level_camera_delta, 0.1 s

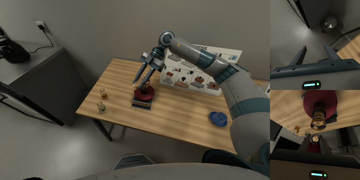R 17 406 381, -52 74 -43, 64 1 -77, 39. L -549 352 231, -24 94 25, 72 0 70, 77. Base. Head -7 50. Camera 562, 0 77 64, 100 0 0

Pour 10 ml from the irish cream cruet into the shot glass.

R487502527524490475461 L500500500500500500500 B500500500
